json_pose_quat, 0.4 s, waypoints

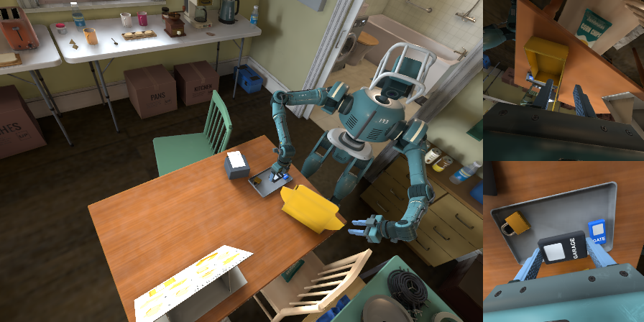R 469 -242 61, 1 0 -100, -97 25 -1, 81. L 599 194 216, -6 -59 -81, 100 2 -8, 40. Base. Camera 1362 -53 1147, -59 -28 -76, -58 80 16
{"right": {"position": [0.469, -0.242, 0.061], "rotation": [0.004, -0.614, 0.789, -0.001], "gripper": 0.081}, "left": {"position": [0.599, 0.194, 0.216], "rotation": [0.192, 0.656, 0.687, -0.245], "gripper": 0.040}, "base": [0.000, 0.000, 0.000]}

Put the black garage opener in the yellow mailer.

{"right": {"position": [0.470, -0.239, 0.092], "rotation": [0.005, -0.611, 0.792, 0.002], "gripper": 0.076}}
